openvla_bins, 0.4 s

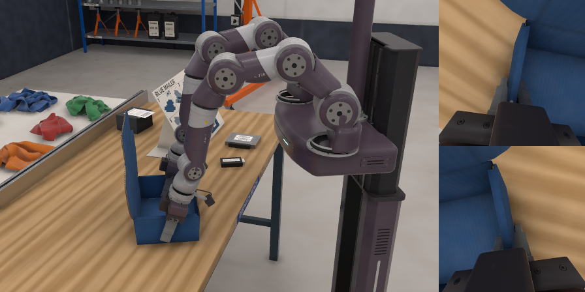R -176 152 1625, -32 88 36, -10 -41 91, 14. L -151 249 1393, -34 87 36, -10 -41 91, 19. Base. Camera 821, -1 -91 -41

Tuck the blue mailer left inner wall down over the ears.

128 128 128 128 128 128 30 128 129 128 127 128 128 33 128 128 128
